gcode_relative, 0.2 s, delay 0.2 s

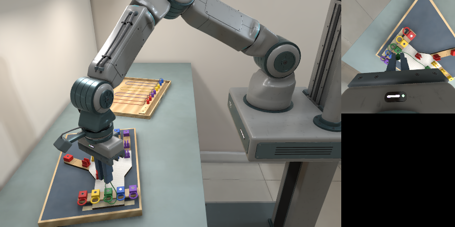R 558 323 101, 1 0 -100, 81 -59 1, 11. Base. Camera 389 839 569, 1 -87 -49, -100 0 -1

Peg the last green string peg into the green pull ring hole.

G91 G1 X0.0 Y1.4 Z-11.0 A0.0 B0.0 C0.0 S0.3
